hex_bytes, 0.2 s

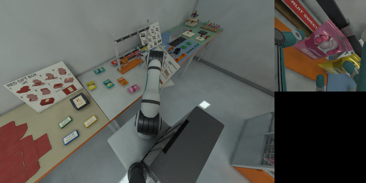R 40 663 997, -48 34 81, 86 0 51, 92, tips 0 -54 147, 110 -35 132, 32 44 147, -32 44 147, -113 -37 129. Base. Camera 799, 0 82 57, 100 0 0

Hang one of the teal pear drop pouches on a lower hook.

7DC79D6718607E37706178007F380080080080080D80D8007F280E800800800800800800800
